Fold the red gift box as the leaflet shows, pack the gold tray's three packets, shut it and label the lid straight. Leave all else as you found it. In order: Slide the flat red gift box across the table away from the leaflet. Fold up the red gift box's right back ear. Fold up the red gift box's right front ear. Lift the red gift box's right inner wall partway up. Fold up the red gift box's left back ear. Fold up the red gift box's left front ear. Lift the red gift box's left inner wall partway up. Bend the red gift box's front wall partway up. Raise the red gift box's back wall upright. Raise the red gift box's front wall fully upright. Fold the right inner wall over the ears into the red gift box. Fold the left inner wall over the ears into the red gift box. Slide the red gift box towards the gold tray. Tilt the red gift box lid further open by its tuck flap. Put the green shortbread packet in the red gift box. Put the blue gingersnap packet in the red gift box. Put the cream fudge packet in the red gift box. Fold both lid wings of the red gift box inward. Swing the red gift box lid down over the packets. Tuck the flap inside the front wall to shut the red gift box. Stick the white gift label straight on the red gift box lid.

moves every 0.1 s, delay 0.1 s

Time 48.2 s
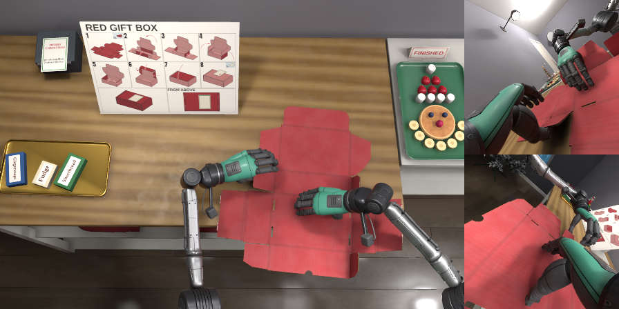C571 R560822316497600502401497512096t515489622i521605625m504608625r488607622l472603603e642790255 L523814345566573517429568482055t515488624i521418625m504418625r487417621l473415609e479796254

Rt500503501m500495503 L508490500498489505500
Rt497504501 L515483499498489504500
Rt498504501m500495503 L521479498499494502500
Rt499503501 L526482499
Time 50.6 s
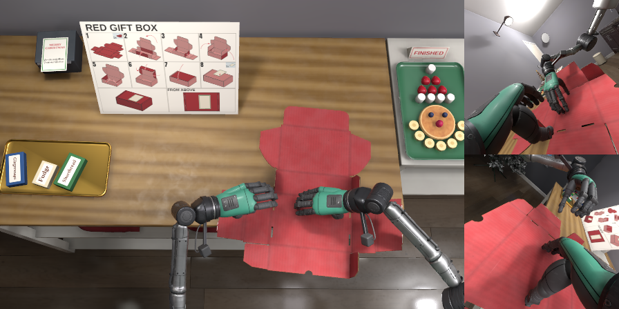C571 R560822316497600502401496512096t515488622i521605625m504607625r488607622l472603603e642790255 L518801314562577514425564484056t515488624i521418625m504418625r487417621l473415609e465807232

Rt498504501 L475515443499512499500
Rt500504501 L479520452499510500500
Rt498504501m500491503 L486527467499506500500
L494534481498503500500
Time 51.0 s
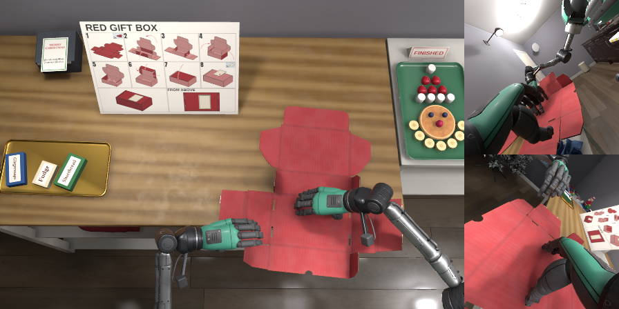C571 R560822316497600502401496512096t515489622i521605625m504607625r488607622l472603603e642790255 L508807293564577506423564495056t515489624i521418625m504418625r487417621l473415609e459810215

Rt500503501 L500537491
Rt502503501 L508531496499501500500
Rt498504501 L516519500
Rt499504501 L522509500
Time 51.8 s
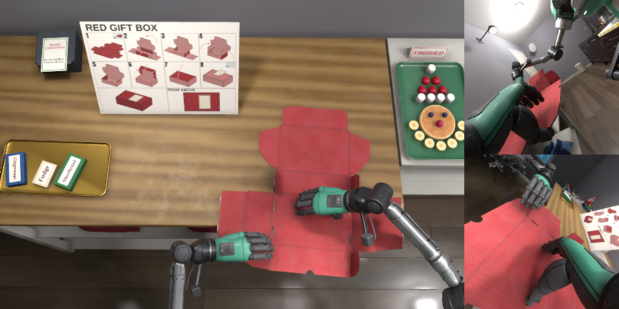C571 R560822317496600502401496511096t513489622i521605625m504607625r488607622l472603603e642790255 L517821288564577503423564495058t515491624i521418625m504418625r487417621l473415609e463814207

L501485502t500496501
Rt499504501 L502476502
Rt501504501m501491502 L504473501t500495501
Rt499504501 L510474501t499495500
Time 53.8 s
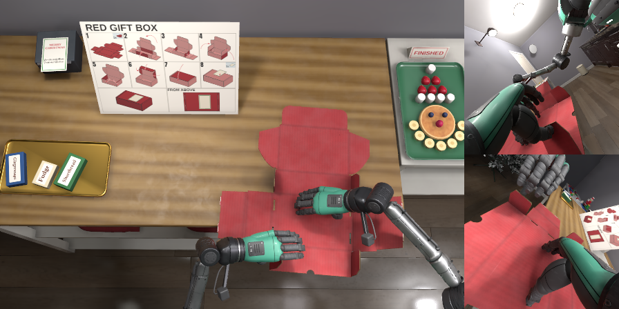C571 R560822317496600502401496512096t513489622i521605625m504607625r488607622l472603603e642790255 L533800286564577504423564495055t516488624i521418625m504418625r487417621l473415609e466814213

Rt504503501 L481488504
Rt500504501
Rt500504501
Rt501503501
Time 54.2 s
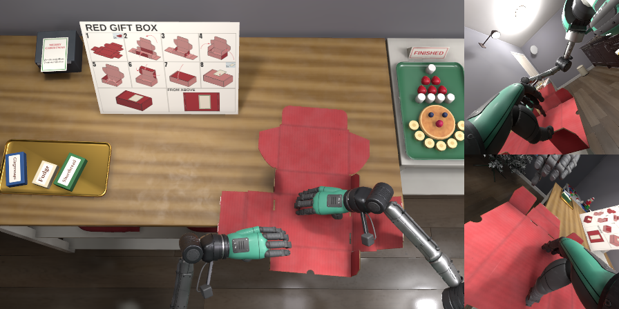C571 R560822317496600502401496511096t513489621i521605625m504607625r488607622l472603603e642790255 L526795287564577503423564495056t516488624i521418625m504418625r487417621l473415609e462811215

Rt503503502
Rt499503502 L499501502
Rt499504501 L499501503
hold
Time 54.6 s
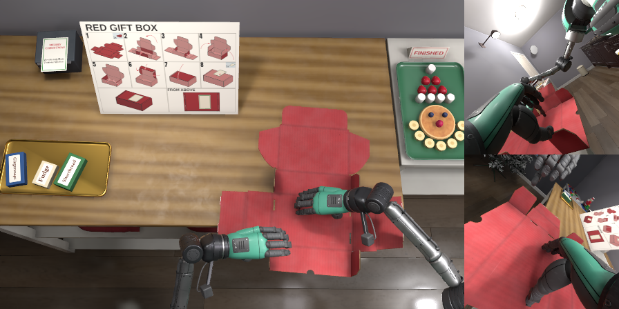C571 R560822317496600502401496511096t513489622i521605625m504606625r488607622l472603603e642790255 L525795287564577503423564495056t516488624i521418625m504418625r487417621l473415609e462811215

Rt502504501
Rt503503501 L500501502
Rt503503501
Rt499504501 L496502502t499497500i500503500m500503500r500503500l500503500
Rt500503501 L477511503500499502500t500495500i500502500m500501500
Rt501503501 L456520504500498503500t500487499i500506500m500503500
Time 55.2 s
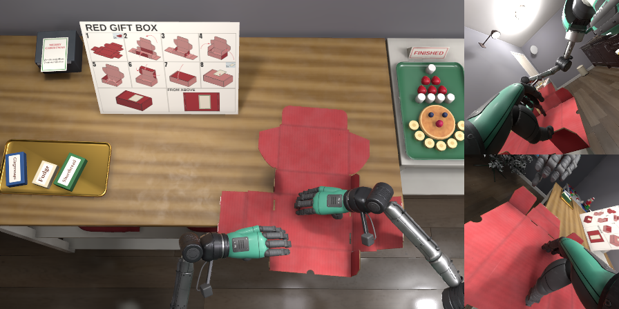C571 R560822317496600502401496511096t514489622i521605625m504607625r488607622l472603603e642790255 L525795287564577503423564495054t515488624i521419625m504418625r487418621l473416609e462811216

Rt499503501 L444526505499498504500t500497500i500502500m500501500
Rt500503501 L444528506499498505500t500503500i500499500m500501500
Rt502503501 L451535510499497504500t500506501i500498500
Rt499504501 L461541514499496503500
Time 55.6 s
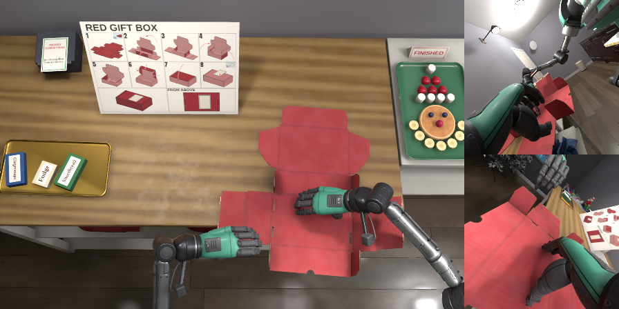C571 R560822317496600502401496512096t513489622i521605625m504606625r488607622l472603603e642790255 L505805289560580505420560493046t515482624i521422625m504420625r487420621l473418609e456809211

Rt499504501 L474542518499497503500
Rt502503501m501490502 L487535521500497503500
Rt499504501 L499522526
Rt500503501 L508509527
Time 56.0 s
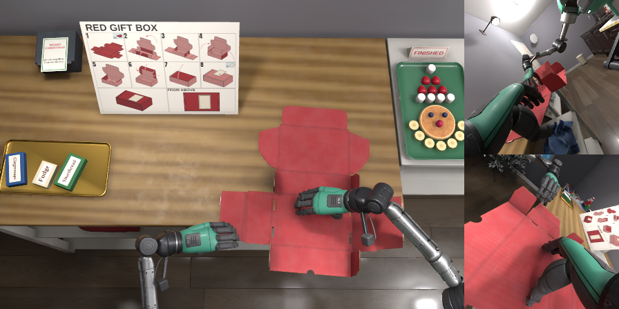C571 R560822317496600502401496512096t513489622i521605625m504606625r488607622l472603603e642790255 L493820296557582507419558489050t515485625i521421625m504420625r487420621l473418609e456808212

Rt502503501 L511496523500501500500
Rt499504501 L510486516500502500500
Rt500504501 L509476509500503501500
Rt502504502 L510467503500504501500
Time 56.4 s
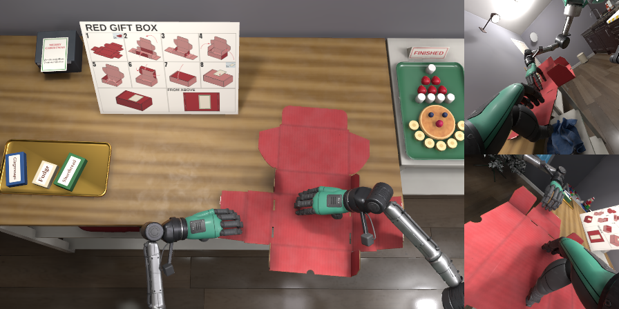C571 R560822317496600502401496511096t513489621i521605625m504606625r488607622l472603603e642790255 L497820304557582507419557489050t516486625i521421625m504420625r487420621l473418609e458807221

Rt499504501 L513461500500504502500t499499500
Rt500504501m501491503 L517459500500504502500
Rt501504501 L524461499499504503500t498498499
L530465498499505503500t498497499
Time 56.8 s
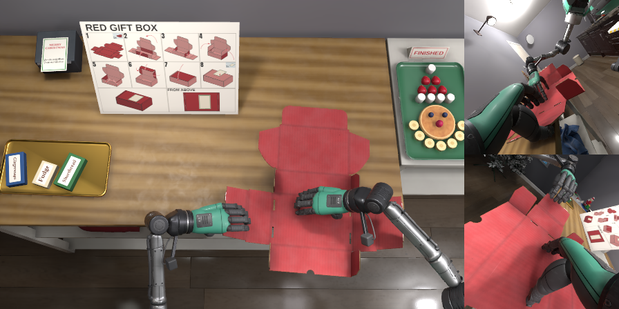C571 R560822317496600502401496512096t513489622i521605625m504606625r488607622l472603603e642790255 L502805304555584504417555494052t516487625i521421625m504420625r487420621l473418609e457804226

Rt499504501 L535469497500505503500
Rt500503501 L538473497500505503500t499497500
Rt502503501 L541480497500505502500
Rt499503501 L544488497500506501500
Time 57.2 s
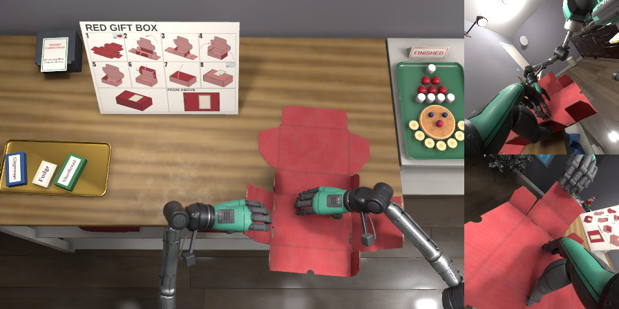C571 R560822317496600502401496512096t513489622i521605625m504606625r488607622l472603603e642790255 L515792302550586500414550500051t514486624i521421625m504420625r487420621l473418609e459802234

Rt500503501 L545496496500506500500t500497500
Rt502503501 L543501496500505499500
Rt499504501m501490503 L532502496499501500500t501499500
Rt500504501 L516499495500498501500t502500501
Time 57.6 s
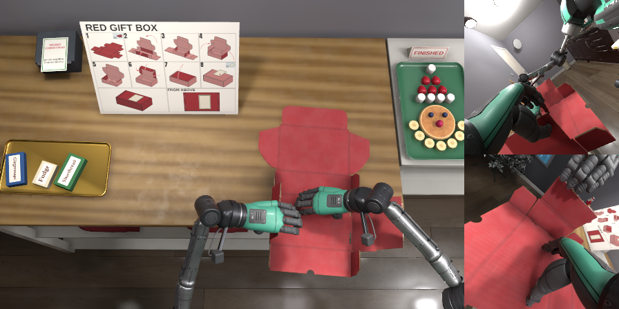C571 R560822317496600502401496512096t513489622i521605625m504607625r488607622l472603603e642790255 L533789300549587496413549507048t513484624i521421625m504420625r487420621l473418609e466802240

Rt502503501 L495492491500496503500t502501501
Rt499503501 L482487484500494507500t503500501
Rt500503501 L488492469499490515500
L502502457499488520500
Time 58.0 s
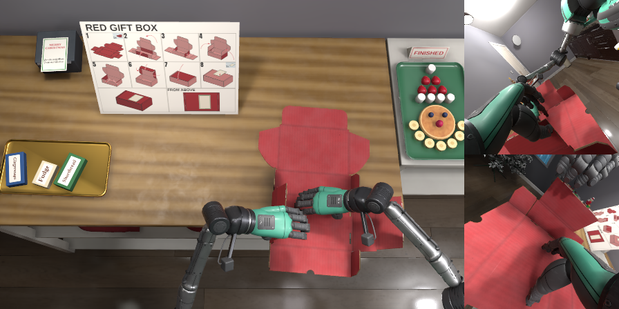C571 R560822317496600502401496511096t513489622i521605625m504606625r488607622l472603603e642790255 L534786295544590499410544502050t514485625i521421625m504420625r487420621l473418609e464802238

Rt504503501 L507505468499491515500t500501499
Rt500504501 L503503488
L500501501
Rt504503501
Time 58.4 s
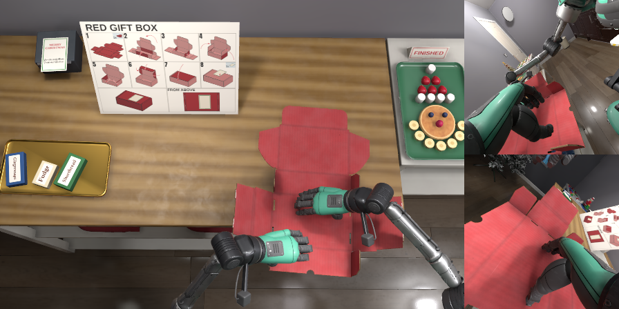C571 R560822317496600502401496512096t513489622i521605625m504607625r488607622l472603603e642790255 L534787283526597503404526491050t516485624i521421625m504420625r487420621l473418609e457800234

Rt499503501m501490503 L501504499500501498500t499497500i500502500m500503500r500503500l500504500
Rt499503501 L506519486501502489500t499495500i500505500m500508500r500505500l500506500e488509466
Rt500503501 L511537473502503478500m500505500r500505500l500506500e478512434
Rt501503501 L512551471502499476500t500496500i500504500m500505500r500505500l500506500e485515419
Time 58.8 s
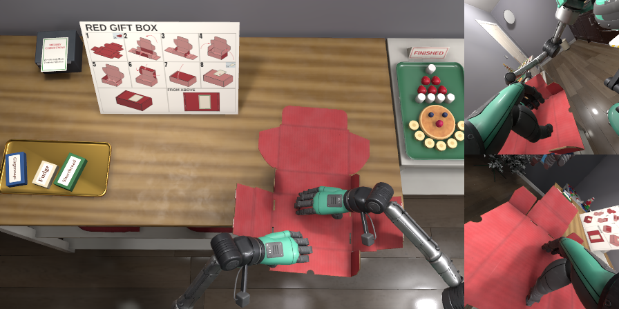C571 R560822317496600502401496511096t513489622i521605625m504607625r488607622l472603603e642790255 L535789281531595502405531492045t515483624i521423625m504424625r487423621l473421609e456802229

Rt499503501 L511557479502493479500t500496500i500504500m500504500r500505500e502517421
Rt500503501 L510556490502486486500i500504500e514515430
Rt502503501 L507552498502480492500t500496500
Rt499503501 L504539506501477497500t501494499i500503500m500502500
